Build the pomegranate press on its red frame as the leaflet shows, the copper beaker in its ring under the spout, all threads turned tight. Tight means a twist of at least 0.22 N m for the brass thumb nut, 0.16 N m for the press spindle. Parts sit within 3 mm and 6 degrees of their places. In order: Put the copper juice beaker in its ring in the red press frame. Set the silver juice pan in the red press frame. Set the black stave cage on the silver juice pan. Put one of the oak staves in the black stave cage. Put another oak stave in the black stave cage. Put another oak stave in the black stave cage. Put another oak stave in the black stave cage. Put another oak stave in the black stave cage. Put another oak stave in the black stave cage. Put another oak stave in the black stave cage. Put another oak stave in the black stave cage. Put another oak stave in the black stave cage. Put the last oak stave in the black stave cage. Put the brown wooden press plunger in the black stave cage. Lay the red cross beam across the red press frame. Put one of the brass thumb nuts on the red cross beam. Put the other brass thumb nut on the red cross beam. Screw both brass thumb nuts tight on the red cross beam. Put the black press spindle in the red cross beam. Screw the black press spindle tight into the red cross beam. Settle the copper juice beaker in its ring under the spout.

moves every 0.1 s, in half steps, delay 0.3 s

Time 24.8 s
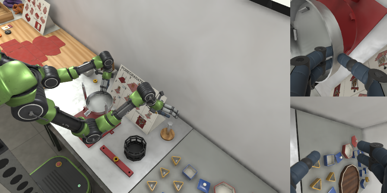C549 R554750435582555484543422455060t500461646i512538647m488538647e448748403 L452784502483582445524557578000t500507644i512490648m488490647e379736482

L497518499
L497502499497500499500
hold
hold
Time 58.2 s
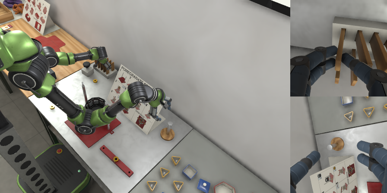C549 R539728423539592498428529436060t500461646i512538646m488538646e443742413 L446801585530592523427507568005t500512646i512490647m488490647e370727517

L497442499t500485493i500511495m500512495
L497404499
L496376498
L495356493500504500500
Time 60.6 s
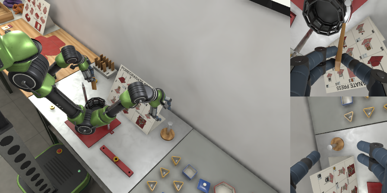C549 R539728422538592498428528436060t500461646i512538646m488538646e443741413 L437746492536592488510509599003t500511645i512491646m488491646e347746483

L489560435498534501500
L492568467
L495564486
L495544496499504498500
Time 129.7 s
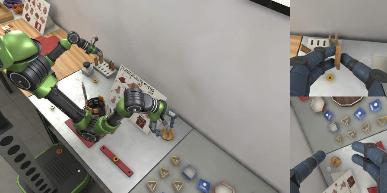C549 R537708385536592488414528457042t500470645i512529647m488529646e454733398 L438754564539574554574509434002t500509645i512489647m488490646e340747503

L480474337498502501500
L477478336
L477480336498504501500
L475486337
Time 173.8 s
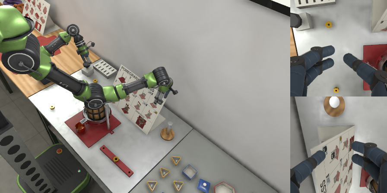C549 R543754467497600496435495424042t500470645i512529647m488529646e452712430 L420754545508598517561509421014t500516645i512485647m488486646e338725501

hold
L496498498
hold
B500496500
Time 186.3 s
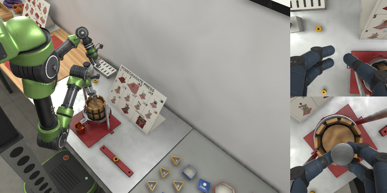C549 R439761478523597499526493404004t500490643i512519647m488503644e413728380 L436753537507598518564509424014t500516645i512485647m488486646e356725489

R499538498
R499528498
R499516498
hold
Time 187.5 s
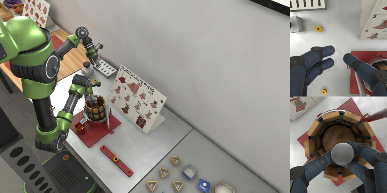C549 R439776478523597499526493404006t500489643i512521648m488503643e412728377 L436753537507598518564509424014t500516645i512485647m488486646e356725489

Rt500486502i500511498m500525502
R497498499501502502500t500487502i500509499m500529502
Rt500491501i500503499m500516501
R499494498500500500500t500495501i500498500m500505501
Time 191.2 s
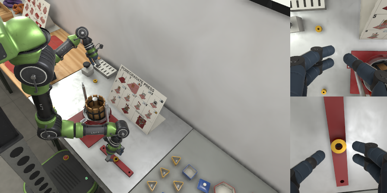C549 R478810401504600505566493574044t500469646i512530647m488530647e405729396 L436753537507598518564509424014t500516645i512485647m488486646e356725489

R502554499
R502556499
R500552500
R499544498
R497530499
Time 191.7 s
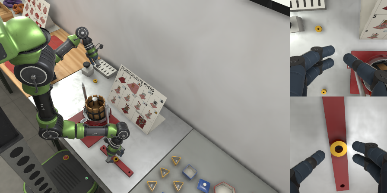C549 R478815401504600505567493574044t500469646i512530646m488530647e407730397 L436753537507598518564509424014t500516645i512485647m488486646e357725489

Rt500504500i500496500m500496500
Rt500505500i500495500m500495500
hold
Rt500505500i500495500m500495500
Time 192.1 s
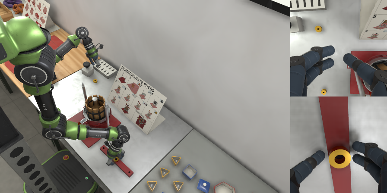C549 R479823401504600505567493574044t500469646i512530646m488530647e411730397 L436753537507598518564509424014t500516645i512485647m488486646e357725489

R500502500t500505500i500495500m500495500
Rt500505500i500499500m500495500
Rt500505500i500501500m500501500
Rt500505499i500495499m500495499
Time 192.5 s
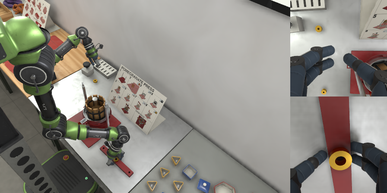C549 R478823401504600505567493574036t500473645i512526647m488526647e411730397 L436753537507598518564509424014t500516645i512485647m488486646e356725489

Rt500517494i500485496m500486496
Rt500527487i500476491m500476491
Rt500529486i500474490m500474490
Rt500529486
R497496499 L497498499
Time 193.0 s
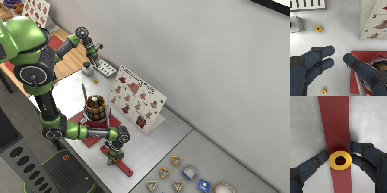C549 R479823401504600505566493574030t500477645i512524647m488524647e411730397 L436753537507598518564509424014t500516645i512485647m488486646e357725489

R497476499
R498450501499496498500
R497422507499476498500
R493402515499452498500
R484386530500426500500
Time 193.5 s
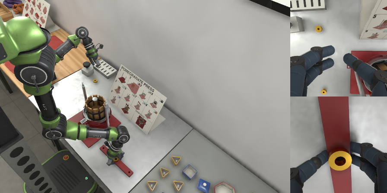C549 R478822401504600505567493574028t500478644i512523646m488523646e410730397 L436753537507598518564509424014t500516645i512485647m488486646e357725489

R480374545500410500500
R475366559498402501500
R471364567499400498500
R465364573499402498500
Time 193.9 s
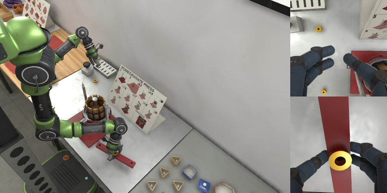C549 R478806404503600506543493590028t500478644i512523646m488523646e403729395 L436753537507598518564509424014t500516645i512485647m488486646e356725489

R463366577502404499500
R460368579502406499500
R459370582504406499500
R454374585504404499500
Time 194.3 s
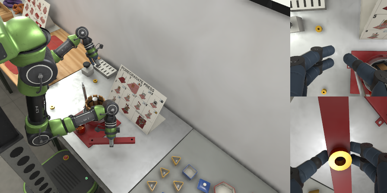C549 R473784416500600506488494599028t500478644i512523646m488523646e396727387 L436753537507598518564509424014t500516645i512485647m488486646e356725489

R449378588504404499500
R444386595503402498500
R438396601503400498500
R432410605503400501500
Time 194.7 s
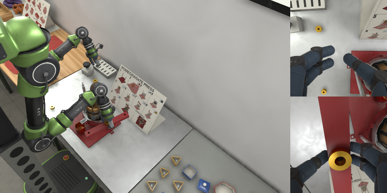C549 R466763429497600507438493578028t500478644i512523646m488523646e397726379 L436753537507598518564509424014t500516645i512485647m488486646e357725489

R430422609501398502500
R427438609501398502500
R427450606500398500500
R429466598500400500500
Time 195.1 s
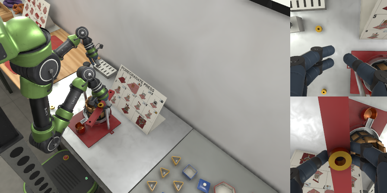C549 R456746446495600505405493532028t500478644i512523646m488523646e406727379 L436753537507598518564509424014t500516645i512485647m488486646e357725489

R434478587498404501500
R447496571498410501500
R458510556497420499500
R472526537499434498500
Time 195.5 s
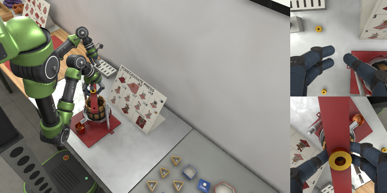C549 R444739463493600500404494474028t500478644i512523646m488523646e414729387 L436753537507598518564509424014t500516645i512485647m488486646e356725489

R480538524500450500500
R489548512500470500500
R495552503
R498538501
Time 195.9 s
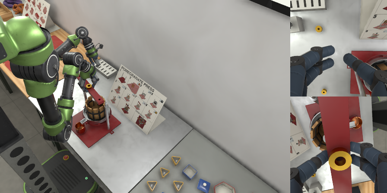C549 R437741472495600495424493435028t500478644i512523646m488523646e416730391 L436753537507598518564509424014t500516645i512485647m488486646e356725489

hold
hold
hold
hold
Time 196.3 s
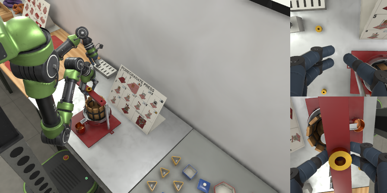C549 R436749473496600494431493428028t500478644i512523646m488523646e415729386 L436753537507598518564509424014t500516645i512485647m488486646e356725489

R507498507
R516500516
R519500521501500502500t500528487i500474490m500474490
R518502519
R514500517
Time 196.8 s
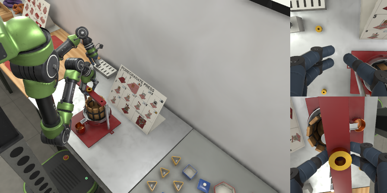C549 R437749474496600495431493428028t500478644i512523646m488523646e415729386 L436753537507598518564509424014t500516645i512485647m488486646e356725489

R511502512500500500500
hold
R501502502
hold
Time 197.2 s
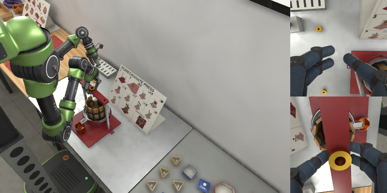C549 R440750477495600495431493428027t500478644i512523646m488523646e415730390 L436753537507598518564509424014t500516645i512485647m488486646e356725489

hold
hold
R499504498
R499512498
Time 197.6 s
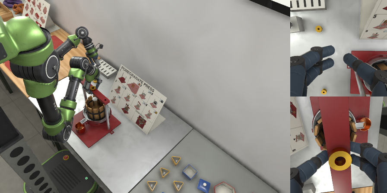C549 R441751478495600495431493428027t500478644i512523646m488523646e415730391 L436753537507598518564509424014t500516645i512485647m488486646e356725489

R499516498
R499514498
R499508498
hold
hold
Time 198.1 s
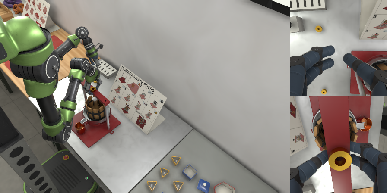C549 R441753478495600495431492428027t500478644i512523646m488523646e415730390 L436753537507598518564509424014t500516645i512485647m488486646e356725489

hold
R496512498 L491484516490490482500
R496528498 L484466533479480466500
R496536498498500501500 L474446554467468445500
R497534499t500521491i500480493m500480493 L469430568461462432500
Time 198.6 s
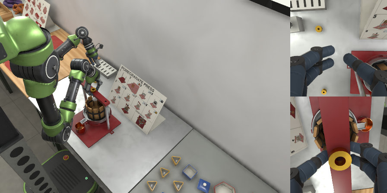C549 R441754478495600495431492428027t500478644i512523646m488523646e415730390 L436753537507598518564509424014t500516645i512485647m488486646e356725489

R497520499t500508498i500493498m500493498 L466422577455458424500
R499510498t500499500i500501500m500501500 L464418581452456419500
Rt500498500i500502500m500502500 L461416581450454418500
R501498497t500497500i500503500m500503500 L461416581450452418500
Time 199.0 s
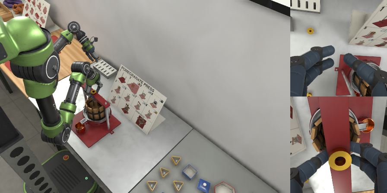C549 R441760478494600494431492428028t500478644i512523646m488523646e415729388 L433746544530595506573481435014t500516645i512485646m488486646e350726491

R499474498t500496500i500504500m500504500 L461414581452452419500
R499448498500502500500t500493500i500506500m500506500 L461414581452452419500
R489428498505520507500t500494501i500504500 L461412581450452420500
R479428498506542515500m500503500 L459412582447452420500
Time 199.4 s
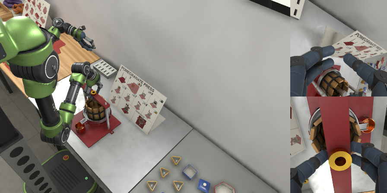C549 R441761478494600494431492428033t500475645i512525647m488525647e414729388 L428732557570571495566433466014t500516645i512485646m488486646e342727491

R453446496508568526500i500501500 L459410582445452421500
R432470496510586532500 L458406583442450423500
R410500499511596536500 L456402584440452427500
R398524500509600538500 L454396585436452432500
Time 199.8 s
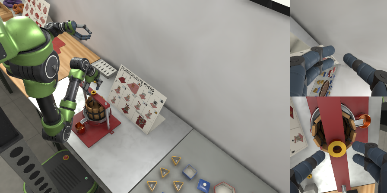C549 R439751478491599497425491435044t500469645i512530647m488531647e415730391 L422717571595532503532405503014t500516645i512485646m488486646e338728488

R391548505507600539500 L453390586431456438500
R389564508506598537500 L451386587426460446500
R394576515507594534500 L450384586427464453500
R397580520504590531500 L450382583426468459500
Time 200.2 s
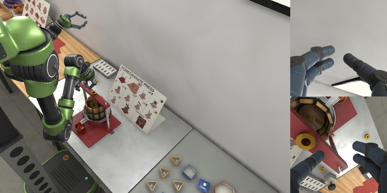C549 R426749478473596512405476478045t500468646i512530647m488531647e416730391 L415699586597495525486409538014t500516645i512485646m488486646e337729484

R399584523502588528500 L448382582427470461500
R400588528499588527500 L445378582427474461500
R398588529493592525500 L436378583427478461500
R398588532487594524500 L435384582427486465500
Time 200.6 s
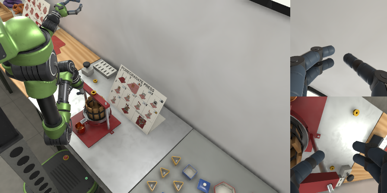C549 R408761481467589532414458528045t500468646i512531647m488531647e418729386 L406681602585484550452439563014t500516645i512485646m488486646e339728486

R393586532480598521500 L437394575432496469500
R391584536476600519500 L442406567437502473500
R391580536471602518500 L447418556445504477500
R396576536467602516500 L451428546453506481500
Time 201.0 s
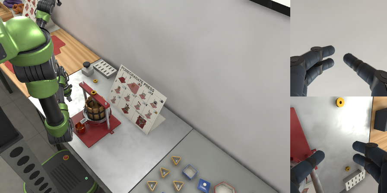C549 R391775486475586545446449567045t500468646i512531647m488531647e419730390 L396661617575490565434482573014t500516645i512485646m488486646e344723503

R402572534463600513500 L465450527468504488500
R411568530460598513500 L482470510
R426564527462592512500
R442558521465586512500
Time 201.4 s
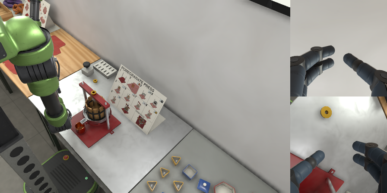C549 R374789492493591541497459591045t500468646i512531647m488531647e413730406 L386648628575500566435516574014t500516645i512485646m488486646e344711525

R458552517469576512500
R469548512472566509500
R481548508480548506500
R491546504488530504500
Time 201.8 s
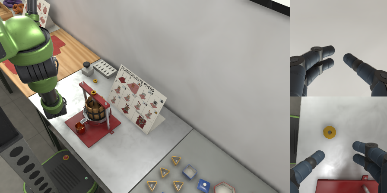C549 R361801496505598520547480586045t500468646i512531647m488531647e404726423 L384644630576503565436523574014t500516645i512485646m488486646e344707530

R497534499495516503500
hold
hold
R501500497
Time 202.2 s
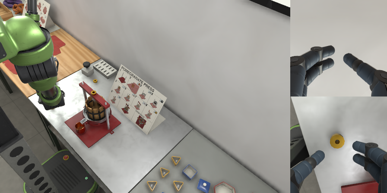C549 R357809498506600505573492568045t500468646i512531647m488531647e401722433 L384644630576503565436523574014t500516645i512485646m488486646e344708530

hold
hold
hold
hold
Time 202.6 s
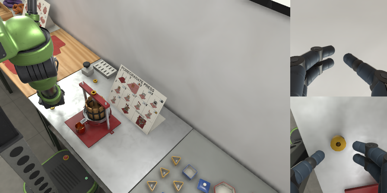C549 R357811498505600504575493566045t500468646i512531647m488531647e401722434 L384644629576503565436523574014t500516645i512485646m488486646e344708530

L501498494
hold
hold
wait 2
R499520498499494498500
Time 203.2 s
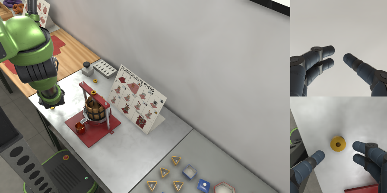C549 R357812498505600505575493566045t500468646i512531647m488531647e400722434 L384644629576503565436523574014t500516645i512485646m488486646e344708530

R499538498501490497500
R501548497
R501546497502494499500
R502538499
R501530497
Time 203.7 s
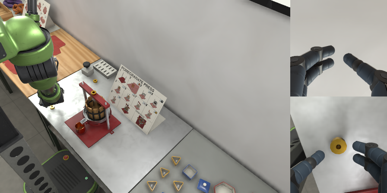C549 R357815498506600504572493569045t500468646i512531647m488531647e399720436 L384644629576503565436523574014t500516645i512485646m488486646e344708530

R502520496
R501510497t500504500i500496500m500496500
Rt500505500i500495500m500495500
Rt500505500i500495500m500495500
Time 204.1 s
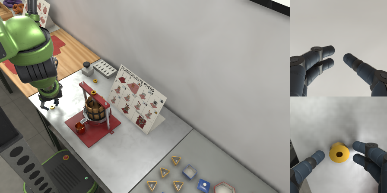C549 R357822498506600505571492570045t500468646i512531647m488531647e397717441 L384644629576503565436523574014t500516645i512485646m488486646e344708530

Rt500505500i500495500m500495500
Rt500505500i500495500m500495500
Rt500505500i500495500m500495500
Rt500505500i500495500m500495500
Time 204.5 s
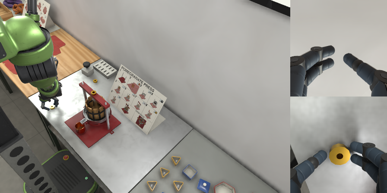C549 R357823498506600505571492570036t500473646i512526647m488526647e396716443 L384644629576503565436523574014t500516645i512485646m488486646e344708530

Rt500505500i500495500m500495500
Rt500501500i500499500m500499500
Rt500512495i500491497m500491497
R501496497t500524489i500483493m500482493 L503502493t500505500i500495500m500494500
R501478497t500531483i500476489m500475489 L509528484496502505500t500513500i500486500m500486500
R503452498t500529485i500476490 L520560472494506512500t500515500i500485500m500485500
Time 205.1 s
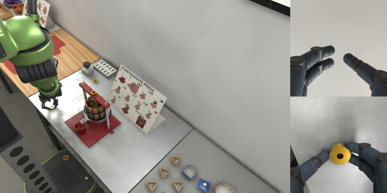C549 R357823498506600505571492570027t500477646i512521647m488522647e396716443 L384644629576503565436523574014t500516645i512485646m488486646e344708530

R519422504504508499500t500523490i500480493m500478492 L529596458490508521500
R543398509509514499500t500519493i500483494m500480493 L536618446488510525500
R575390517515520497500t500522491i500481493m500478491 L540634441486510529500
R601388523517522496500t500525488i500478491m500476490 L540642438486510529500
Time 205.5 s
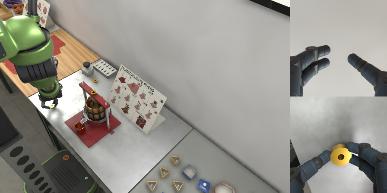C549 R357820498506600505571493570022t500481644i512520646m488521647e397718440 L385648628577506564437523574033t500526645i512476647m488476646e344709528

R620396529518524495500t500528486i500476490m500474489 L541646440484510530500
R629400532517524496500 L540646441484512530500
R634406532517522496500i500477490 L540644441484512530500
R635410530518522495500 L538644439486512532500
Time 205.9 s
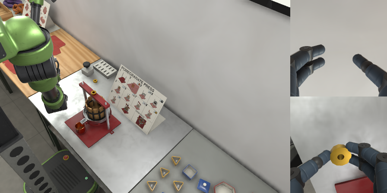C549 R367803501507599511577488562023t500480644i512520646m488521647e406725427 L391670619578523559438519576045t500532645i512470647m488470646e345717516

R637412529518522495500 L538646439486512532500
R637414529518522495500 L540646438486512532500
R637416527518522495500 L540646438484512530500
R639418525518520495500 L540644438484512530500
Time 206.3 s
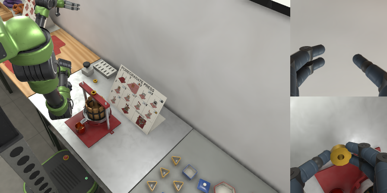C549 R388787507511598519584481550022t500481644i512519646m488521647e413727420 L398695610576541551440515578045t500532645i512470647m488470646e344723504

R641418524518520495500 L537646438484512530500
R641418524518520495500 L537646438484514530500
R641418522520522494500 L537646438486514532500
R641418522520522494500 L538644439486514532500
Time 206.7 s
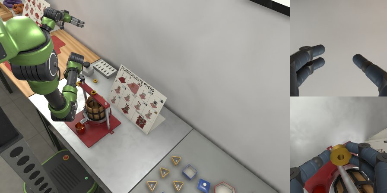C549 R411773512516595528589474537022t500481644i512519646m488521647e417728417 L405720600570558542443511581045t500532645i512470647m488470646e344726493

R642420519520522494500 L536646439486514532500
R640420520521520495500 L536646439486514532500
R641420517521520495500 L534646440484514533500
R641420517521520495500 L535646442484514533500
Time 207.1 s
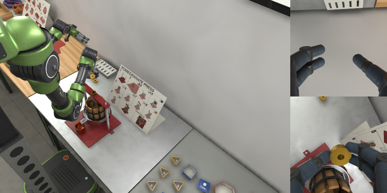C549 R435760517522591536592469523022t500481644i512519646m488521647e421727419 L411745590561573531447509584045t500532645i512470647m488470646e343728487

R641420517521520495500 L533644443484516533500
R641422517521520495500 L533642446486516532500
R637422515521520495500 L528636449486516532500
R633424513520520494500t500527487m500473488 L525624456487514531500
